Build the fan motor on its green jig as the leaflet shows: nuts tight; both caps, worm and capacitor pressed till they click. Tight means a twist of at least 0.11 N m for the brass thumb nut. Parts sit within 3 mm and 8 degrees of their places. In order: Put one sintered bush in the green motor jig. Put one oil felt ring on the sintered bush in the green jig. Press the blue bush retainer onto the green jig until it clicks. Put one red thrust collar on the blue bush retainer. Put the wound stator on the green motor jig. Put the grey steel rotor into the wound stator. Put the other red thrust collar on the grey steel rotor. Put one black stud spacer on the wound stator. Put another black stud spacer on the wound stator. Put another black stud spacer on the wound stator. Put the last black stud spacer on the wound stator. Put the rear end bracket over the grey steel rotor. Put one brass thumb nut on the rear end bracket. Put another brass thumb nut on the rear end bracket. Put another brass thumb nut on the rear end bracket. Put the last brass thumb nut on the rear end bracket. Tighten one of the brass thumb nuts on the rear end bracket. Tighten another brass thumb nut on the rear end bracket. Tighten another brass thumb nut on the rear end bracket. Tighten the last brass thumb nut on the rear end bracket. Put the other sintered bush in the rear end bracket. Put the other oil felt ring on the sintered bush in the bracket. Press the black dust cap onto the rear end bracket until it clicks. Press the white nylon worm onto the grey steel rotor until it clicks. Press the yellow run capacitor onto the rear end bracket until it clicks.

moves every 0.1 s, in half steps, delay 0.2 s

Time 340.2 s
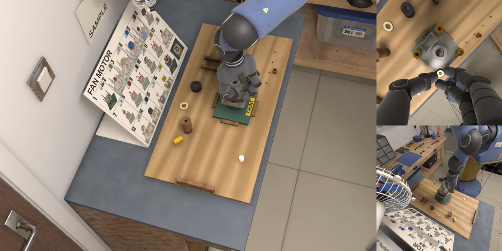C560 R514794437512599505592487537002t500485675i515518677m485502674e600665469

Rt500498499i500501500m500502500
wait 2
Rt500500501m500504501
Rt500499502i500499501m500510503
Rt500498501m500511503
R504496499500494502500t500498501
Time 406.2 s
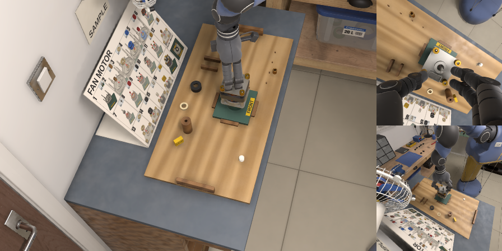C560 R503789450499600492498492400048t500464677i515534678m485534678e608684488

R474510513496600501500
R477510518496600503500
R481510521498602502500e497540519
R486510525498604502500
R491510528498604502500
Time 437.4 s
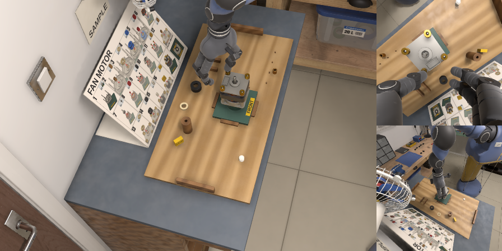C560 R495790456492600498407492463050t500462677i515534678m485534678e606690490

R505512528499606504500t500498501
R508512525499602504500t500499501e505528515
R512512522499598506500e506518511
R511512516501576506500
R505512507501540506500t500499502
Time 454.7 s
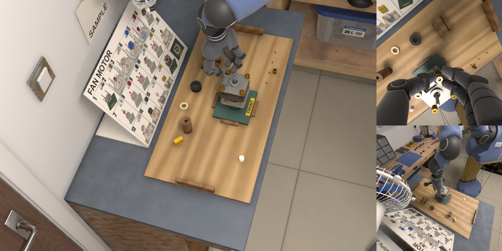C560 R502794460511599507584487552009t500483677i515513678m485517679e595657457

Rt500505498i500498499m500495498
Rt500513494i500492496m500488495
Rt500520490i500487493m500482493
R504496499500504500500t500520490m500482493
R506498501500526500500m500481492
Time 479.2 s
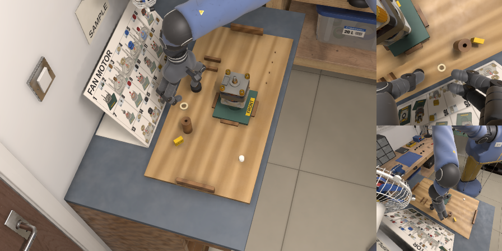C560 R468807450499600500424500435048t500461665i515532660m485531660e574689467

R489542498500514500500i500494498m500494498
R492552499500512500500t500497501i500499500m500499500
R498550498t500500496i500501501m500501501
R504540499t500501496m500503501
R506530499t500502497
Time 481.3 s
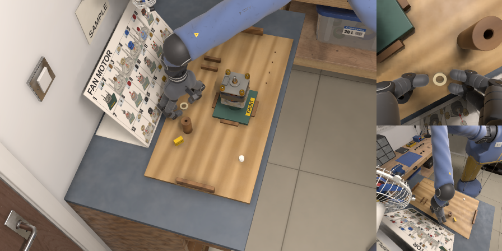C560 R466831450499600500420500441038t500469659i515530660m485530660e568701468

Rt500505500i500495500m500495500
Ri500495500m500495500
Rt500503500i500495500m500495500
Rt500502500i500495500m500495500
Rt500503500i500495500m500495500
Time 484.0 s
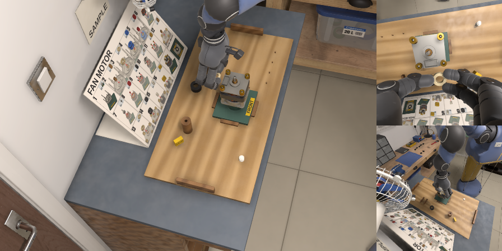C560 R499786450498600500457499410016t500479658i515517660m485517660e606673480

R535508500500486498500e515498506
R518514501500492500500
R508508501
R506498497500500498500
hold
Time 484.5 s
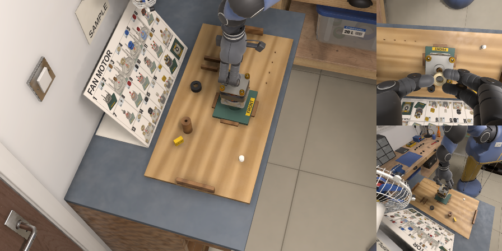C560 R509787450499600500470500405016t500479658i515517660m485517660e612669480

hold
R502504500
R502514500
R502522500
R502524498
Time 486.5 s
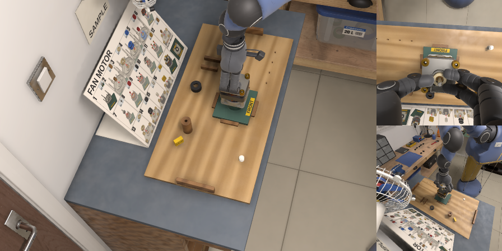C560 R508796450499600500470500405016t500478659i515517661m485517660e609674482

Rt500496500i500504500m500504500
Rt500496500i500505500m500505500
Rt500498500i500505500m500504500
hold
Rt500501500i500501500
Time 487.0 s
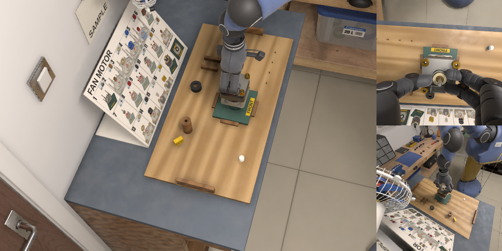C560 R509796449499600500470500405026t500474659i515522661m485522660e609674482

hold
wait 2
R504468497
R504440499
R504424497
R504430497
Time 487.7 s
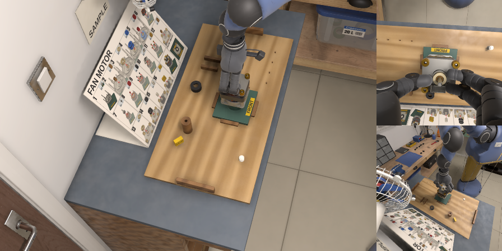C560 R509791450499600500470500405026t500475659i515523661m485523660e611672481

R502456500
R502482502
R502496500
hold
Ri500501500m500501500
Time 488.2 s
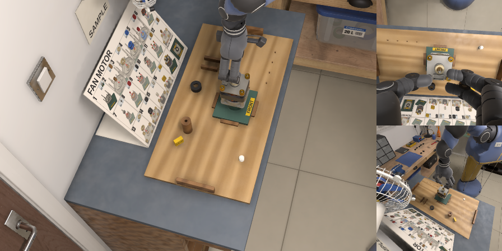C560 R509781450499600500470500405026t500475659i515523661m485523660e613667479

Rt500492508i500508507m500508507
Rt500474517i500528517m500529517
Rt500449519i500551518m500551518
Rt500445509i500556509m500556509
hold
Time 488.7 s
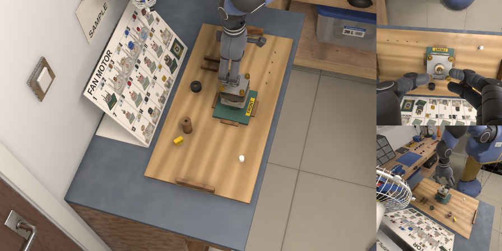C560 R509781449499600500470500405062t500458672i515542674m485542674e613667478

Rt500481496i500518497
Rt500493498
Rm500502499
R502496500t500505501i500496500m500497500
R494486503t500513500i500488500m500489500
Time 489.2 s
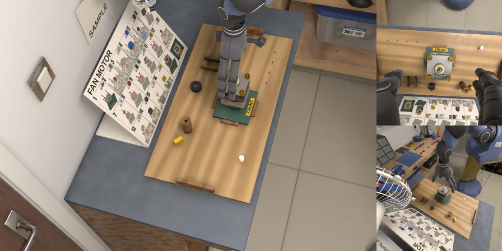C560 R509781449499600500470500405152t500408676i515590678m485589678e613667478

R485478509t500512500i500488500m500488500
R469492518t500510499i500490499m500490499e471496483
R454514526t500507499i500490499m500490499
R443532532t500506500i500489500m500489500
R437544535t500506500i500488500m500488500
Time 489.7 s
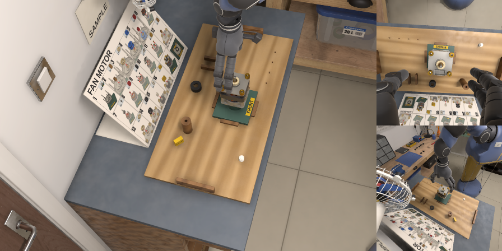C560 R504780452500600500470500405130t500423677i515575678m485575678e608666475

R441556533t500507500i500487500m500488500
R450566529t500507500i500488500m500488500
R456570526t500508500i500488500m500488500
R460570525t500508500i500488500m500488500
R461568523t500509500i500488500m500488500
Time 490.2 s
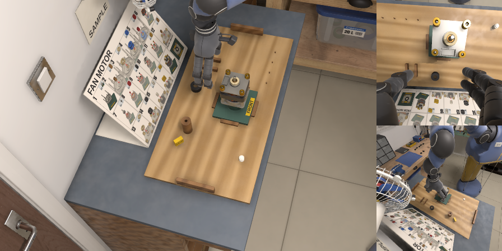C560 R487797462501600500470500405098t500435677i515555678m485555678e593675473

R465562520t500509500i500488500m500488500
R472552517t500510500i500488500m500488500
R480542514t500510500i500490500m500489500
R487532508t500512500i500495500m500495500
R492526503t500512500i500496500m500496500
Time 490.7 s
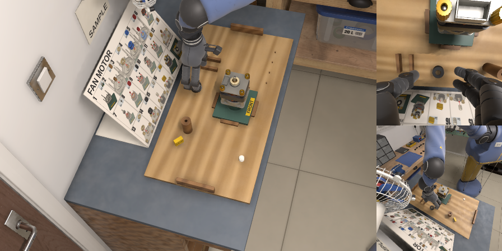C560 R478812467501600500470500405069t500447677i515539678m485539678e583685472

R498520500t500512500i500498500
R500514500t500502500i500496500m500496500
R502506500t500508498i500492498m500492498
Rt500503500i500499500m500499500
Rt500509498i500496499m500496499
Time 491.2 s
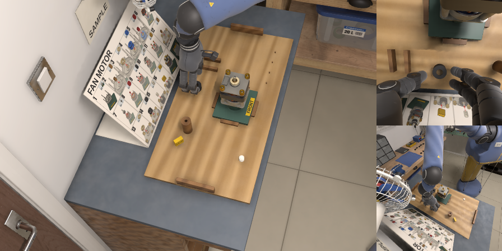C560 R476818468500600500470500405049t500461677i515532678m485532678e580688472

Rt500500501i500504501m500504501
hold
hold
R502510500
R502522500
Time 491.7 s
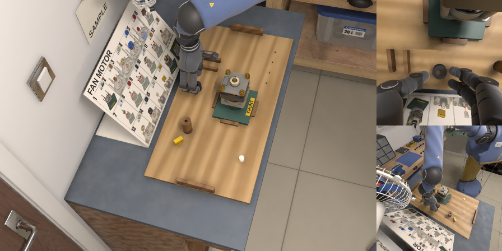C560 R476819468499600500470500405044t500466677i515532678m485532678e581688472

R502526502
R504520499
R504510497
R504500497
hold
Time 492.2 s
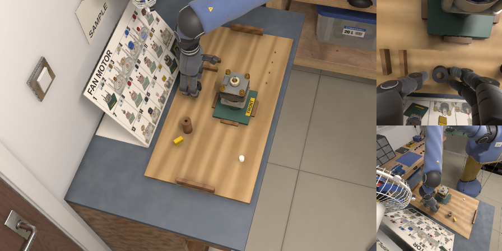C560 R476825469500600500470500405045t500465677i515533678m485533678e579691473

hold
Rt500504500i500496500m500496500
Rt500505500i500495500m500495500
Rt500505500i500495500m500495500
Rt500505500i500495500m500495500
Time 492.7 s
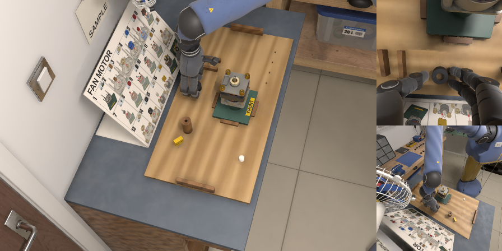C560 R476825469499600500470500405039t500469677i515530678m485530678e579691473

Rt500505500i500495500m500495500
Rt500505500i500495500m500495500
Rt500500499i500500499m500499500
Rt500505498i500496499m500496499
Rt500511496i500492497m500492497
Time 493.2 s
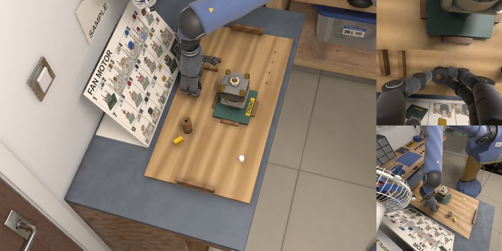C560 R476825469499600500470500405030t500473677i515526678m485525678e579691473

Rt500516495i500489497m500489496
R504494499
R504482497
R508468497i500490497
R517448491
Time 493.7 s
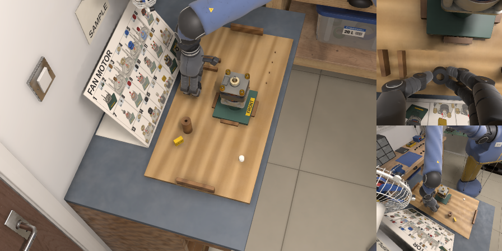C560 R476824469499600500470500405027t500475676i515524677m485524678e580691473

R526434485e522468496
R539416477e532456497
R550404471
R554398470
R554398470
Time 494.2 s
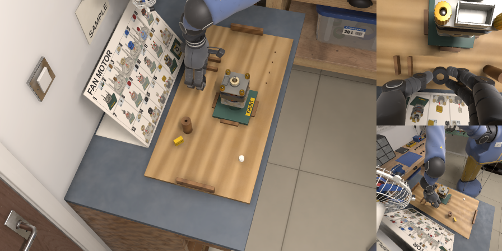C560 R485803463498600500470500405027t500475676i515524677m485524678e590680474

R558402470
R559406467
R563422465
R565442464
R557470468
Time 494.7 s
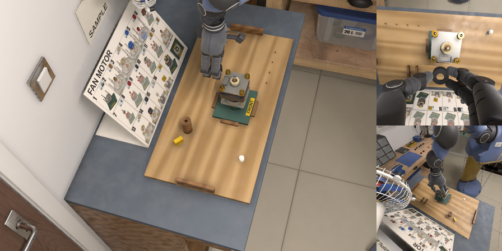C560 R500780455498600500470500405027t500475676i515524677m485524678e607668476

R547492476
R531508482e507504505
R518514489
R509508494
R506500497
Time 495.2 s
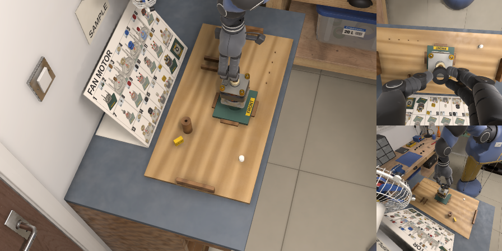C560 R509781450499600500470500405027t500475676i515524677m485524678e614666478

hold
hold
R504506499
R504518501
R504528501
R502532500
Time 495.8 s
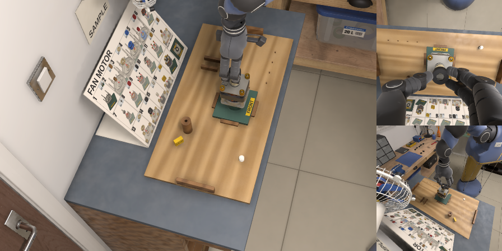C560 R509783450499600500470500405027t500475676i515524677m485524678e613667479

R502528498
R504522497
R504516497
R504512499
R502506500
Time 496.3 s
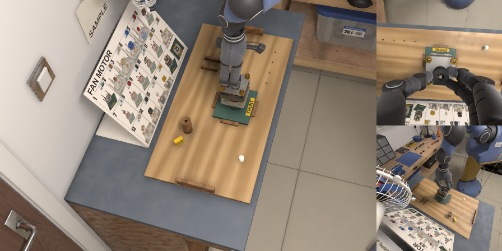C560 R509790450500600500470500405027t500475676i515524677m485524678e611671481

hold
hold
hold
hold
R504498497
R504500497t500510497i500492498m500492498
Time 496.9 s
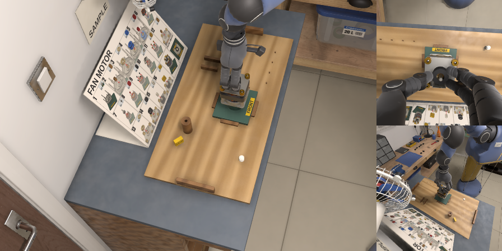C560 R509792450499600500470500405027t500475676i515524677m485524678e611672481

R504500497t500503499i500497499m500497499
Rt500499500i500501500m500501500
Rt500498500i500502500m500502500
Rt500497500i500504500m500504500
Rt500497500i500504500m500504500
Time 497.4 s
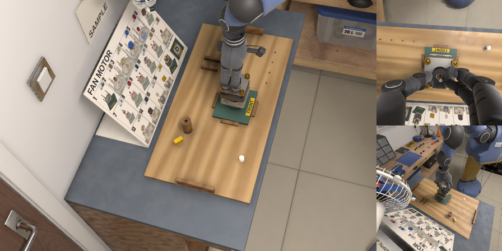C560 R509792450499600500470500405031t500473676i515526678m485526678e611672481

hold
Rt500498500m500502500
Ri500501500
Rt500499500i500501500m500501500
Rt500499500
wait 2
R502488500
R502478500
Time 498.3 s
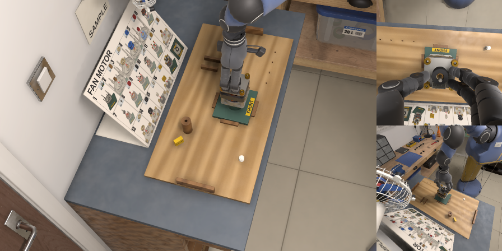C560 R509792450499600500470500405039t500468677i515530678m485530678e611672481

R502474500
R502476498
R502484498
hold
hold
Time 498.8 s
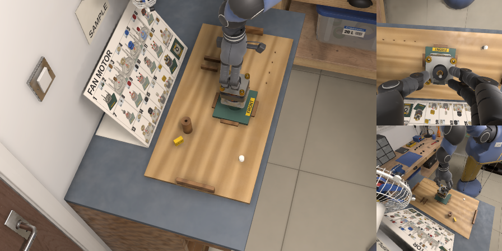C560 R509787450499600500470500405040t500468677i515530678m485530678e612670480

Rt500504500i500496500m500496500
Rt500512500i500489500m500488500
Rt500512500i500489500
Rt500512500i500488500m500488500
Rt500503499i500498499m500497499
Rt500510496i500492497m500492497
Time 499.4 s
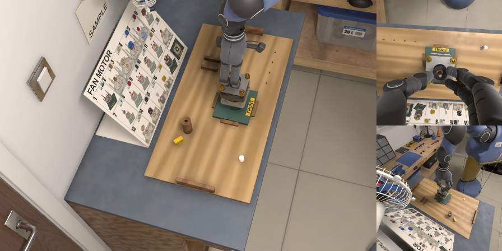C560 R509787450499600500470500405018t500479677i515520678m485520678e612670480

Rt500501500i500499500m500499500
Rt500508498i500494499m500494499
Rt500513495i500490497m500490497
Rt500499501i500501501m500501501
R504498499t500498501i500502501m500502501
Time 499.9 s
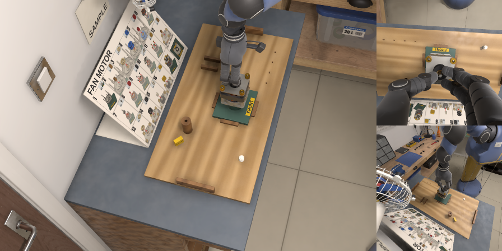C560 R509787450499600500470500405000t500491674i515511676m485510676e612670480

R504504497t500491504i500505503m500505503
R504510497
R502512500t500496502
R502512500t500499500m500501500
R502514500
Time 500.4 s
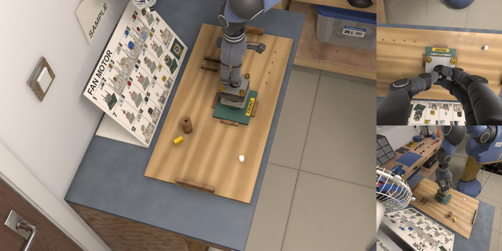C560 R509789450499600500470500405007t500484677i515514678m485513678e611671481

R502516502t500501500
Rt500501500i500503502m500503502
Rm500504502
hold
Ri500504503m500504503
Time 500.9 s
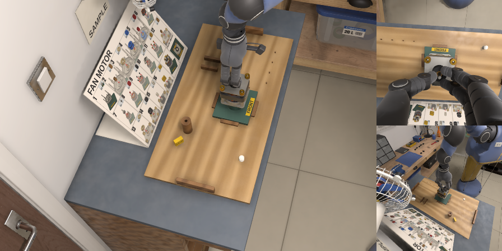C560 R509789450499600499470499405006t500484677i515512677m485512677e611672481

R504510501t500496500i500509503m500510503
R504488501t500493500i500512503m500513503
R504462497i500513503m500515503
R504442477t500497500m500509501
R506442454i500500499m500499499e498468474
R507478422i500497499m500496499e478482475
R506518395i500496499m500496499
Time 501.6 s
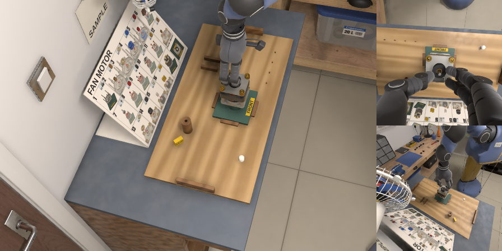C560 R509782447499600500470500405025t500478677i515525680m485526679e613666478

R505554388
R506572391
R507584401m500499500
R507590410
R506590416
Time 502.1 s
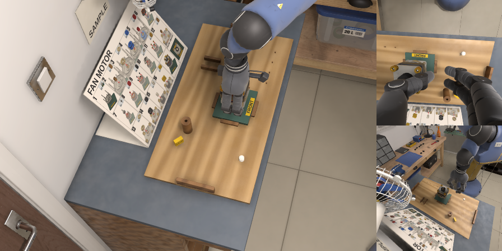C560 R509792421500600501470501405021t500478677i515521679m485521678e598669472

R505584424
R506568442
R506552462
R504538479
R502526489
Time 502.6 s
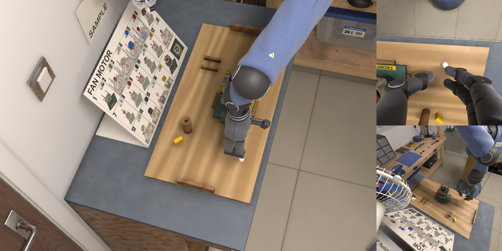C560 R510814402500600501470501405021t500478677i515521679m485521678e582677465

R501514496
hold
hold
hold
R504510497
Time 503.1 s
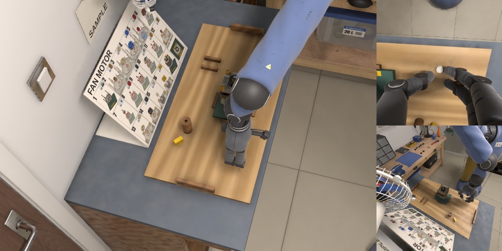C560 R509820400499600500470500405021t500478677i515521679m485521678e580679465

R502522498
R502526500e485512494
R502520500
R504510497
hold
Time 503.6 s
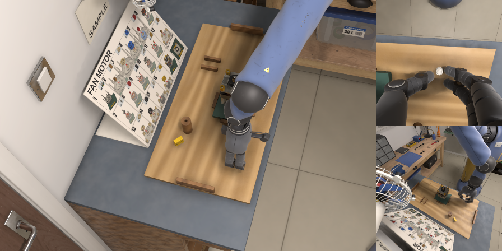C560 R509824400500600500470500405021t500478677i515521679m485521678e578680464

hold
Rt500505500i500495500m500495500
Ri500494500
Rt500505500i500494500m500494500
Rt500505500i500494500m500494500
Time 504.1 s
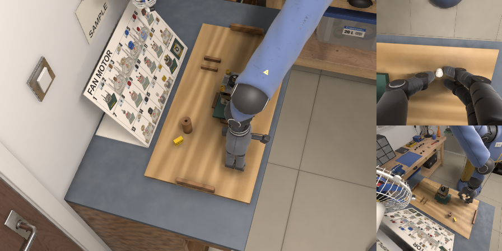C560 R509825399499600500470500405012t500482677i515516679m485517678e578681464

Rt500505500i500494500m500494500
Rt500506500i500494500m500494500
Rt500500499i500499499m500494500
Rt500503498i500495498m500498499
Rt500506497i500493497m500498498
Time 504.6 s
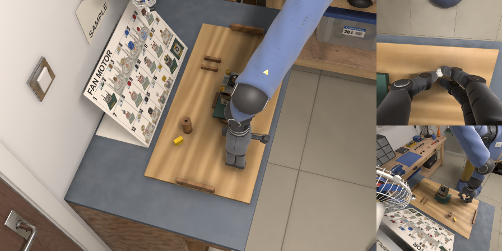C560 R509825399499600500470500405004t500485678i515513680m485509679e578681464

Rt500507497i500493497
Ri500493497m500499499
Rt500506498
R502494500i500492497
R502482502
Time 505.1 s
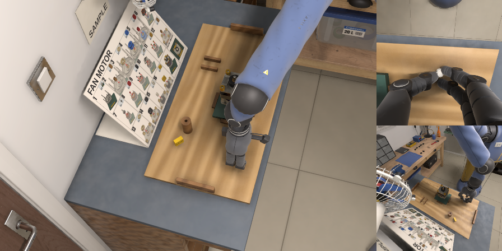C560 R509825399499600500470500405001t500487676i515513679m485507677e578681464

R501466508
R502446522
R501428538
R498412557
R496404570
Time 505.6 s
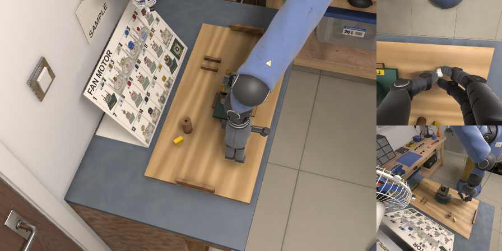C560 R509813406499600500470499405001t500487676i515513679m485507677e585677468

R495400576
R497400578
R496404584
R495414590
R494430594e539472501
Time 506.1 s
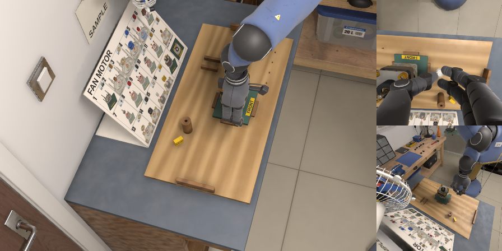C560 R508790425499600499470499405001t500487676i515513679m485507677e603670475

R494444594
R495464580
R498482561
R499500541
R500510522
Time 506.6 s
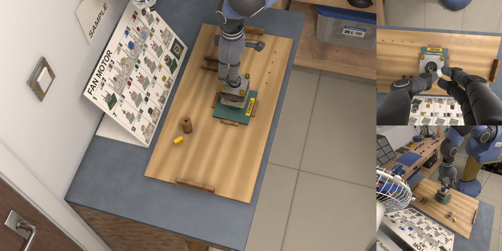C560 R507778447499600499470499405001t500487676i515513679m485507677e612666477

R501510508
R502502502
hold
hold
hold
